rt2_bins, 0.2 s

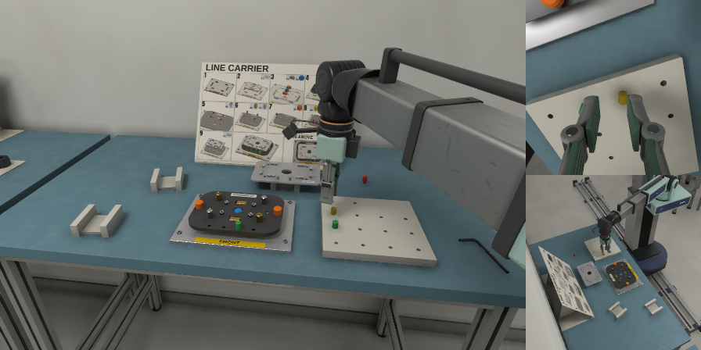R 331 -638 925, 0 0 -100, -28 -96 0, 26. Base. Camera 385 -22 1279, 12 -88 -46, -99 -14 0

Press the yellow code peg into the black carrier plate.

0 124 126 122 128 128 128 187 128 128 128
